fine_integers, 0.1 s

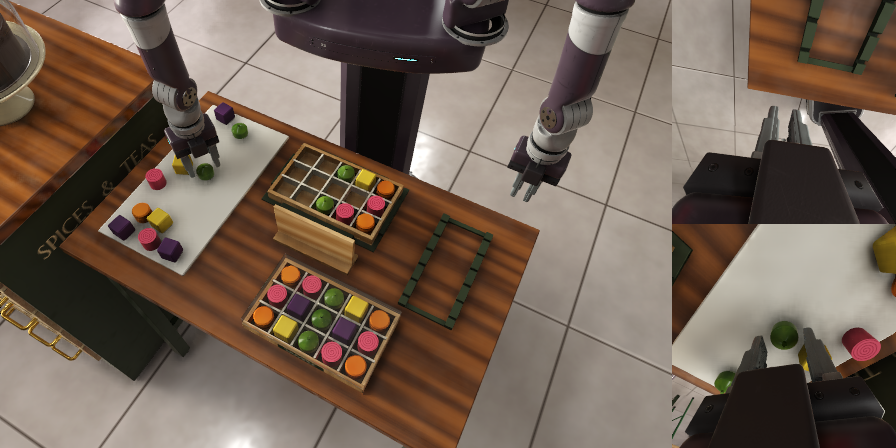R 339 -335 51, 0 1 -100, 68 -73 0, 50. L 292 353 113, 1 0 -100, -26 -97 0, 16. Base. Camera 952 122 939, -51 -12 -85, -24 97 0
33942,-33497,5074,-29194,-11462,-17,5007,29159,35324,11281,-31121,4071,-94,1628,0,0,0

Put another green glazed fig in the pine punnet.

33930,-33548,4255,-29219,-11473,-27,5007,29137,35336,11280,-31121,4072,-93,1628,-13,0,-1
